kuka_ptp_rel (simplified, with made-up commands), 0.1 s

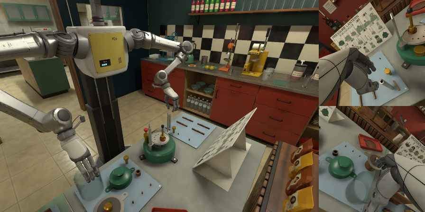R joints 61 86 -123 123 -12 -39 119, 448 -388 161, -5 0 -100, 100 1 -5, 104, tips 7 -25 126, 25 126 126, 6 127 127, -11 128 123. L joints 53 67 -110 137 -5 -73 114, 430 228 174, 0 0 -100, -100 0 0, 30, tips 15 -28 134, 25 -74 135, 7 -74 135, -11 -43 71. Torso joints 888. Base. Camera 980 -506 700, -59 65 -48, 74 67 0

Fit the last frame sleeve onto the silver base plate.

R: PTP_REL {A1 0.00, A2 0.03, A3 -0.01, A4 0.07, A5 -0.03, A6 -0.06, A7 0.00}
L: PTP_REL {A1 -0.26, A2 -0.06, A3 -0.02, A4 -0.19, A5 -0.29, A6 0.07, A7 0.07}
L: GRIP(30.1)
